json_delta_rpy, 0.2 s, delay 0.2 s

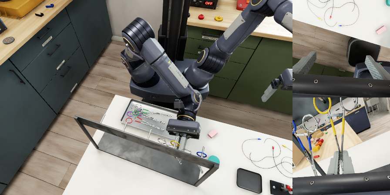R 581 36 126, 98 -20 -8, -22 -91 -36, 7. L 383 379 218, 0 0 -100, 0 -100 0, 110. Camera 782 -28 730, -57 -9 -82, -12 99 -3

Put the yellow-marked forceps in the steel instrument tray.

{"right": {"position": {"x": -17.2, "y": 3.2, "z": 1.7}, "rotation": {"roll": 2.5, "pitch": 2.6, "yaw": -2.2}, "grip": 0.00}}
